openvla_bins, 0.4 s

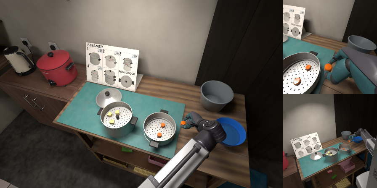R 225 157 841, -42 48 77, 33 -71 62, 2, tips 15 32 122, 16 66 123, 7 32 70, -8 28 65, -16 31 57. Base. Camera 889, -7 -64 -77

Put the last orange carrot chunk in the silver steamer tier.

55 142 148 127 101 94 0 128 128 128 128 128 128 128 128 128 128 128 128 128 128 128 128 128 128
